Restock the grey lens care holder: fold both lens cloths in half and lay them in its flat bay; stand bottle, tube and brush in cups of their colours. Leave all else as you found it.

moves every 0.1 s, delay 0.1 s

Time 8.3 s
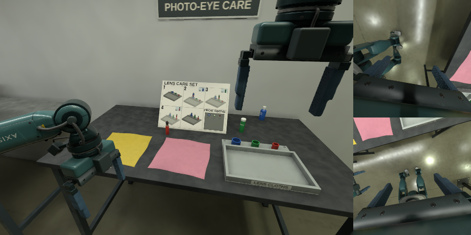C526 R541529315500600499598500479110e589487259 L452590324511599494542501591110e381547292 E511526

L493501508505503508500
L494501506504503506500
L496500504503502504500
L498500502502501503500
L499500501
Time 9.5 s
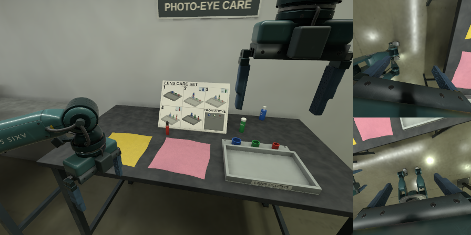C526 R541528315500600499598500479110e588487260 L449590327500600500546500589110e382547295 E511526

B517517500
B521521499
B524525499
B527529500
B530531500
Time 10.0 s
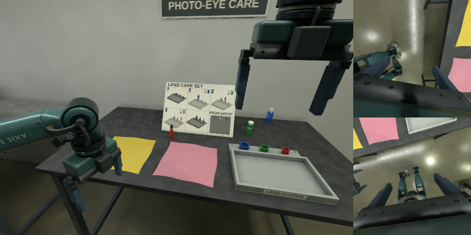C526 R541528315500600499598500479110e587487261 L449590327500600500546500589110e381547296 E511526

B533533499
B534535499
B535536499
B536537500
B535537500
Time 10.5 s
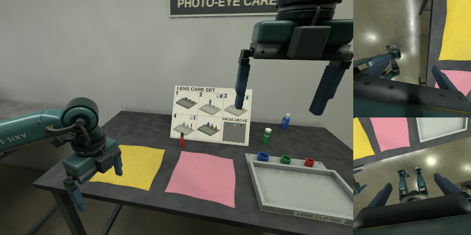C526 R541528315500600499598500479110e588487261 L450590327500600500546500589110e381547297 E511526

B535537499
B534535499
B533533499
B531531500
B528528500
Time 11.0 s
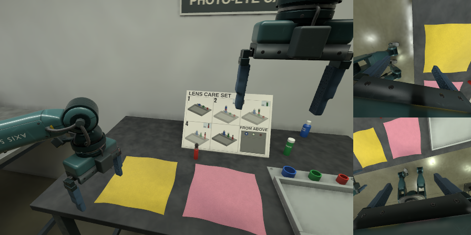C526 R541528315500600499598500479110e588487261 L450590327500600500546500589110e382547296 E511526

B525526500
B521522499
B517518499
B513514500
B510510500
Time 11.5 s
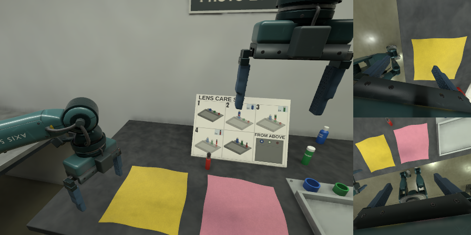C526 R541528315500600499598500479110e589487260 L450590327500600500546500589110e382547295 E511526

B505505500
hold
hold
hold
hold
